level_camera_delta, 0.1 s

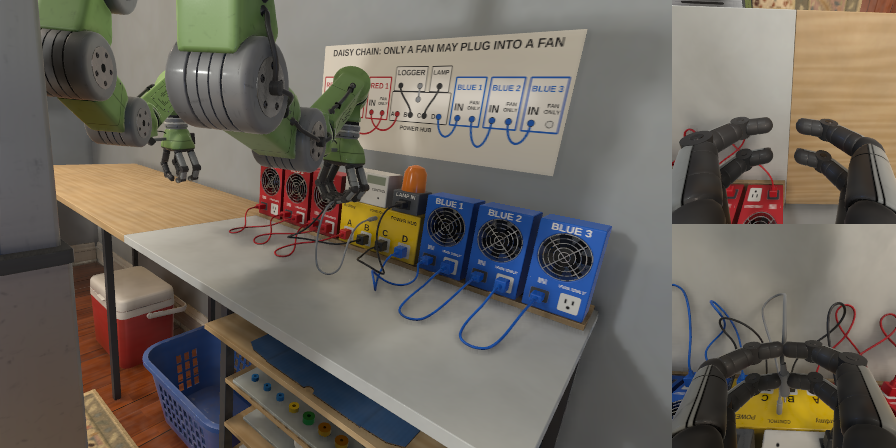R 25 182 879, 0 100 -1, -80 1 59, 0, tips 19 -7 131, 18 6 130, -18 10 129, -18 -11 129. L -424 206 1096, 5 100 7, -76 0 65, 22, tips 18 19 131, 18 -19 131, -18 -19 131, -18 19 131. Base. Camera 344, 2 26 97, 100 -9 0

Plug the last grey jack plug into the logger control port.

R533506537501506500500t500517486i500475480m500476483r500525483 L500500500500500500500t500501500i500500500m500500500r500501500
